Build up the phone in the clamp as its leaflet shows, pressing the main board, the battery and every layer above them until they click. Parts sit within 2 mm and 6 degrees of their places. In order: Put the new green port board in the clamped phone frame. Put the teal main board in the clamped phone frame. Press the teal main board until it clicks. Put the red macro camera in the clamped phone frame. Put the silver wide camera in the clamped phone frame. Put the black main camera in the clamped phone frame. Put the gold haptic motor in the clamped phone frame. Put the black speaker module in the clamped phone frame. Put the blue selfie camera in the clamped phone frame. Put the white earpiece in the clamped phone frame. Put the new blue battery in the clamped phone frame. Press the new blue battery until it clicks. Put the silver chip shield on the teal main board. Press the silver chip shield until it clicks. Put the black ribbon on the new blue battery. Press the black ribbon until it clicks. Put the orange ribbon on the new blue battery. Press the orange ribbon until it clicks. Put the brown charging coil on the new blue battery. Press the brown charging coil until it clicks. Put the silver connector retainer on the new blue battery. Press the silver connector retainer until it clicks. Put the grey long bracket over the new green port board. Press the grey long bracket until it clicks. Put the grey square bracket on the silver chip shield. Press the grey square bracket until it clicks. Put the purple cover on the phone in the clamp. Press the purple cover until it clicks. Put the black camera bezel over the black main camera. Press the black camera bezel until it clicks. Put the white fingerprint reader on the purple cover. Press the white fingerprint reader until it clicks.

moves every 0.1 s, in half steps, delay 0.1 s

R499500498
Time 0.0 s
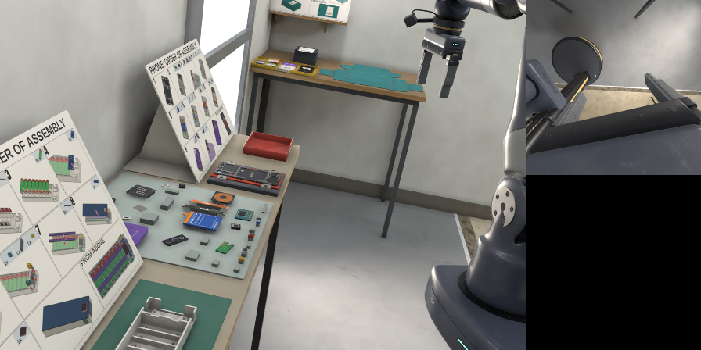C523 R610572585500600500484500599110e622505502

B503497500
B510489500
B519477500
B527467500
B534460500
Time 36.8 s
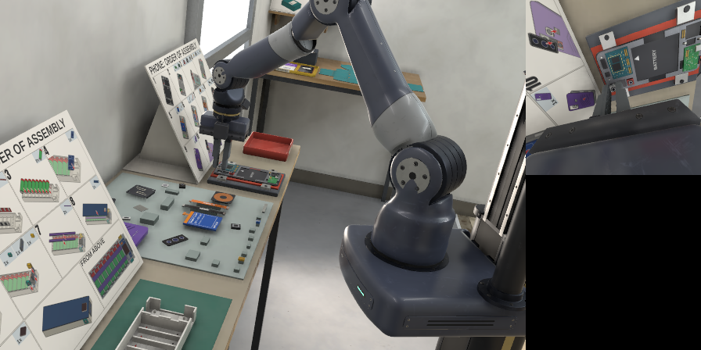C523 R492639587499600500598501481011e542525543

hold
hold
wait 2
R501498497
hold
hold
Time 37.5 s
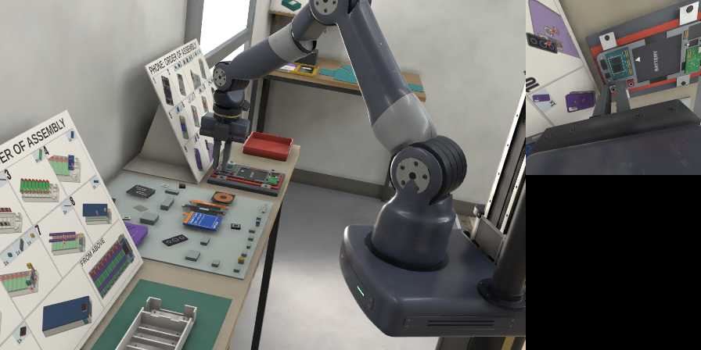C523 R492639586499600500598501481011e542525543

hold
R501500497
R501502497
R502504499
R502504499
R502504499
R502504499
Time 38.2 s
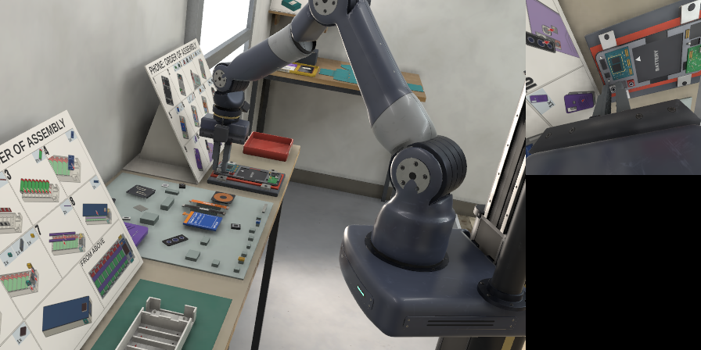C523 R492640586499600500598501481011e541526543

R502504499
hold
hold
R500502500500500500505
hold
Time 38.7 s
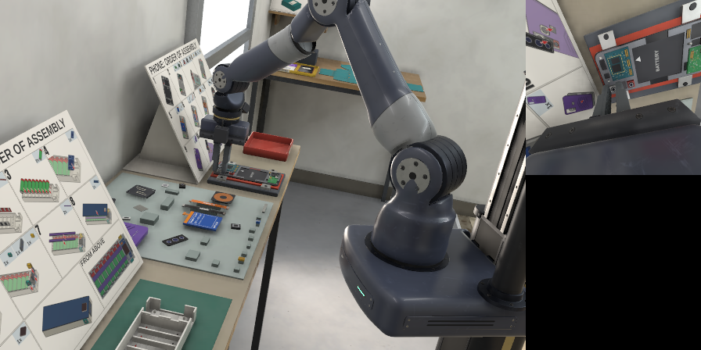C523 R493640586499600500598501481014e541526544

hold
R502500499
R502496499
R502488499
R502486499
hold
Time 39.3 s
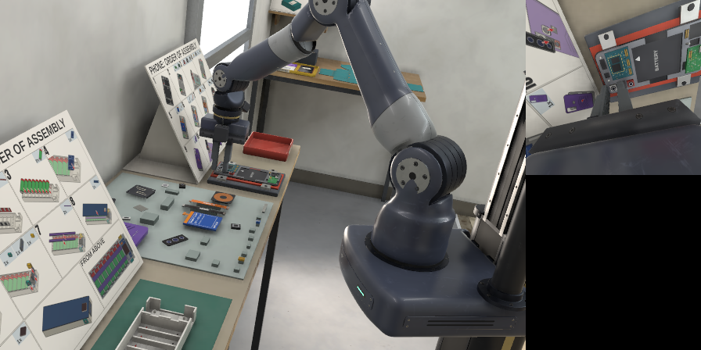C523 R493639586499600500598501481016e542525543

hold
hold
R504484488500490500505
R508472473500478500500
R512476461500458500500
R514488457500442500500
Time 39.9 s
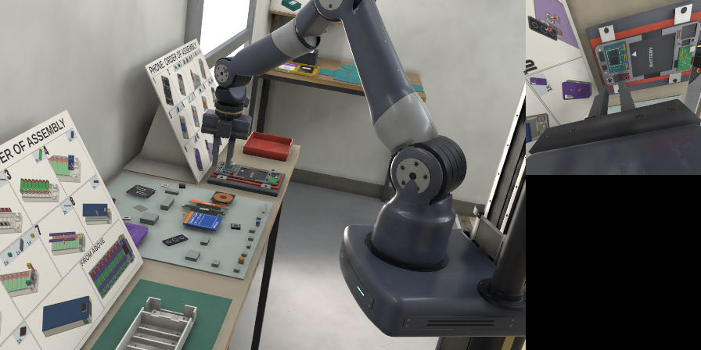C523 R494635581499600500600501498021e544521539

R514494457500436500500
R515496454500434500500
R515498454500434500500
R516498456500436500500
R513500455500434500500
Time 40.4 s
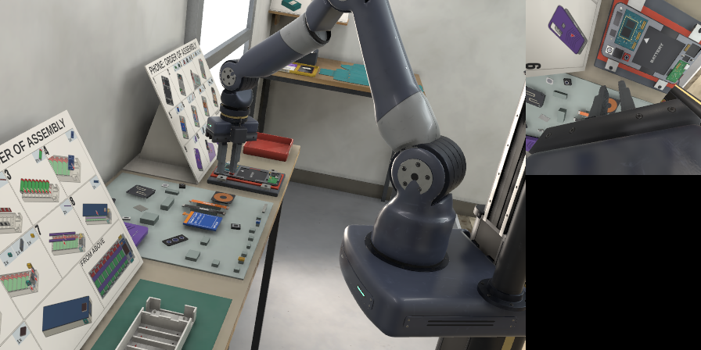C523 R498634569499600500583501556021e547516533

R513500455499434498500
R515498454499434498500
R513498455500436500500
R513500455500434500500
R509500456500434500500
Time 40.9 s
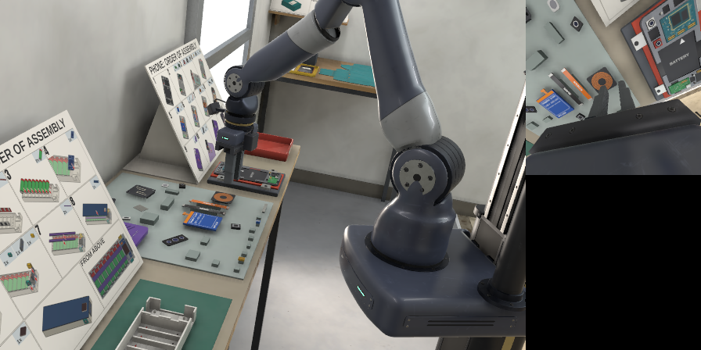C523 R501634557500600499535501594021e549512526

R493500461500434500500
R480498470500436500500
R466500489500434500500
R461500507500434500500
R459500518500434500500
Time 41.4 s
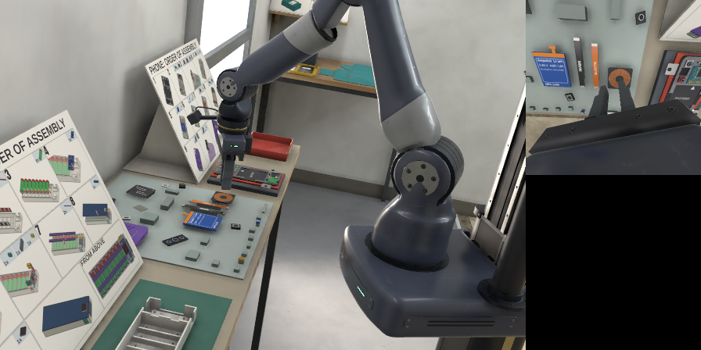C523 R495634552500600500473500596021e546513524

R460498522500436500500
R459498525500436500500
R461500524500434500500
R461500524500432500500
R461500524500434500500
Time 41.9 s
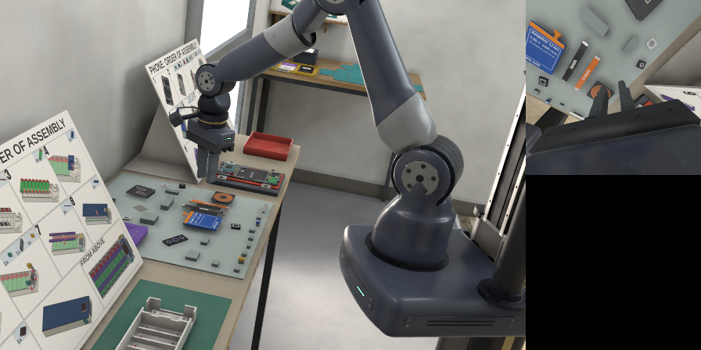C523 R483634558501600499421501562021e539519528

R464502525501436502500
R464506525501434502500
R464512522500434500500
R466518521500436500500
R477526513498450501500
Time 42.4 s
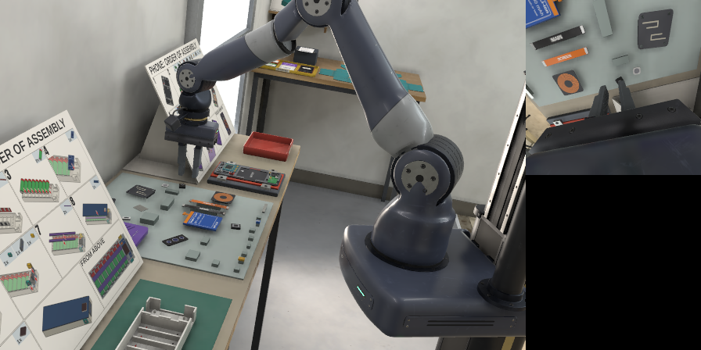C523 R473637564501600500400501506021e532526532

R490530507498466501500
R497520502501482502500
hold
hold
hold
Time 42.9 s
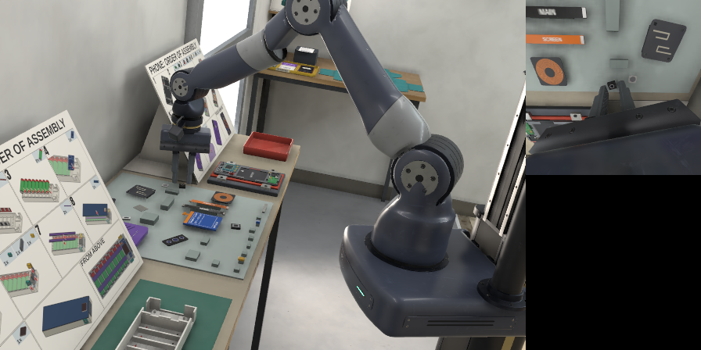C523 R472642565500600500401500489021e530529533

R504508499
R506516498
R504512499
R502504499
hold
hold
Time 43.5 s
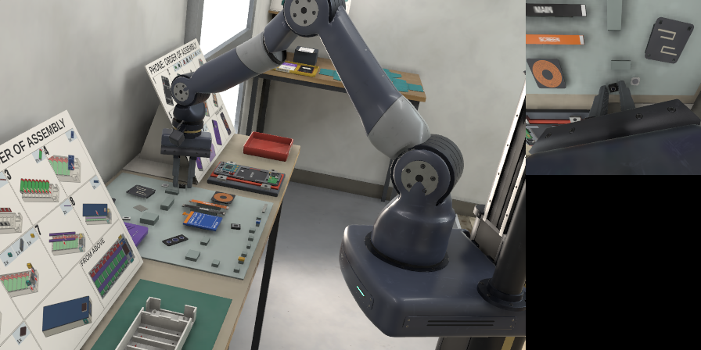C523 R472644565500600500401500489021e529530534

R502498499500500500495
hold
hold
R500498500500500500495
hold
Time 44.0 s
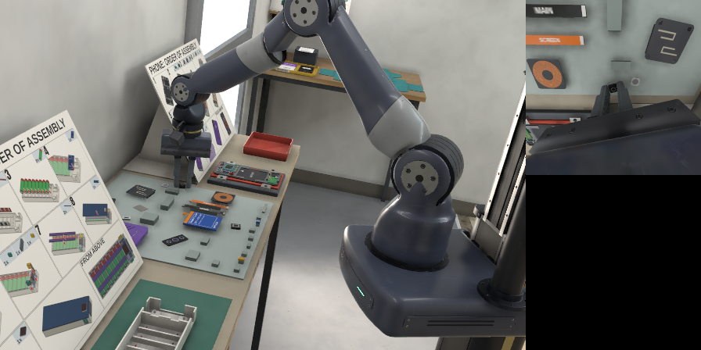C523 R472644565500600500401500489015e529530534

hold
hold
R503498501500500500496
R503498501500500500505
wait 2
R503478498500510500500
R509456496500522500500
R524454489500540500500
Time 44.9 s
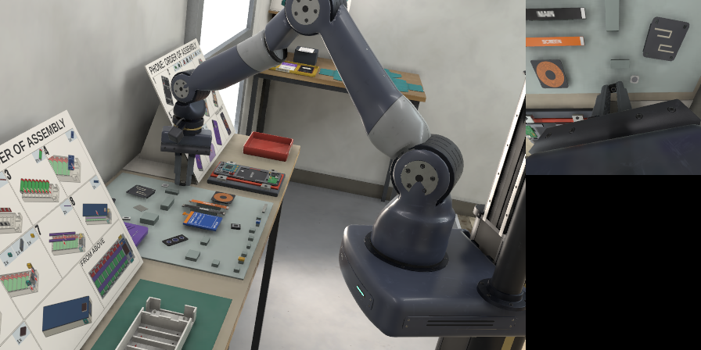C523 R473639565500600500400500497014e531528533

R537464483500556500500
R546478479500562500500
R551488480500562500500
R554496488500562500500
R555498496500564500500
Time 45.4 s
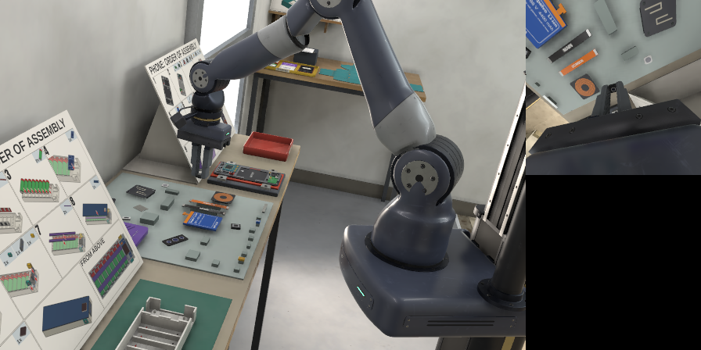C523 R485634560500600500414500551014e540519529

R549500515500564500500
R540500534499564498500
R527500547499564498500
R517498554500564500500
R511500555500564500500
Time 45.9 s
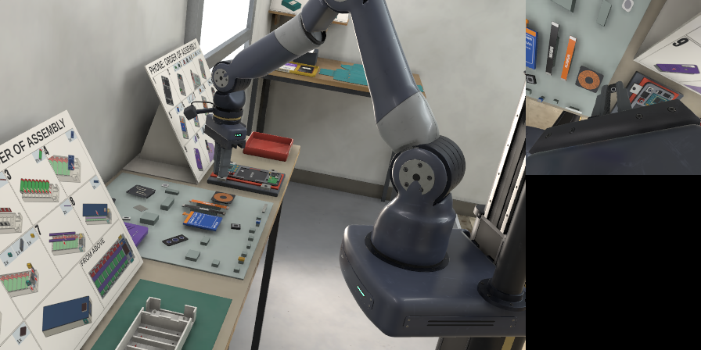C523 R494634570500600499458501591014e545518533

R509502557500564500500
R508504555500562500500
R507508553500560500500
R505518540502548499500
R503522527503532501500
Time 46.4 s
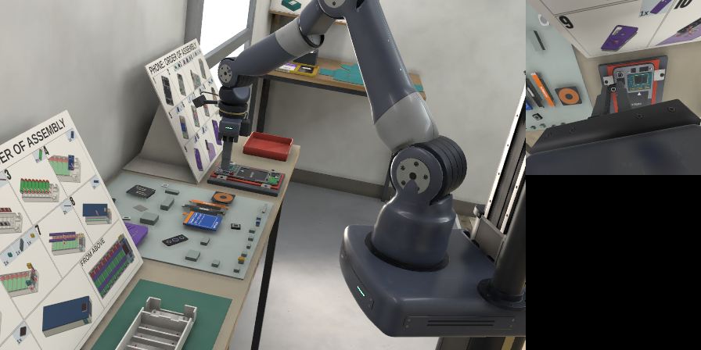C523 R496637584500600499513501599014e544522541

R503516512501516502500
hold
hold
hold
hold
R500502500
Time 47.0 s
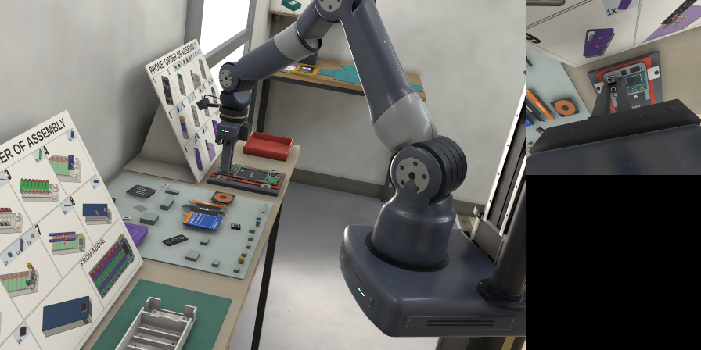C523 R496639585499600499520501598014e544523543

R500504500
R502504499
R501504497
R501504497
hold
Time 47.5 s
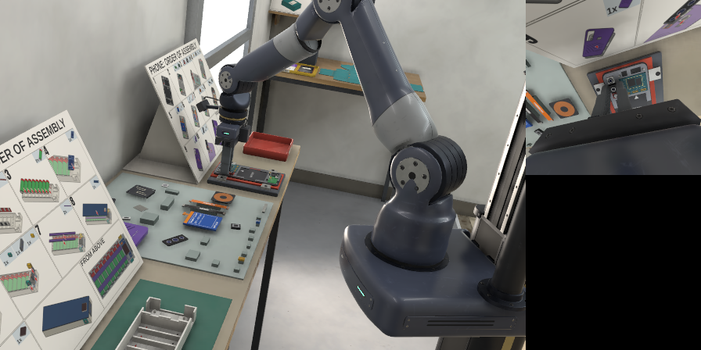C523 R496640585499600499520501598014e543524543

R502500499
hold
hold
R502500499500500500510
R502500499500500500505
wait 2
R500496500
R500490500
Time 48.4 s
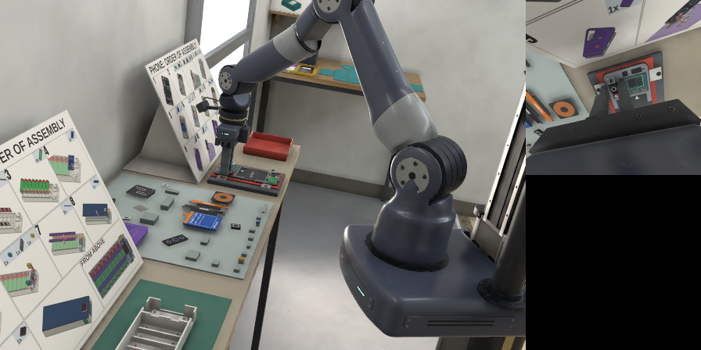C523 R496640585499600499520501598019e543524543

R502488499
R502492499
hold
hold
R503482483500500500495
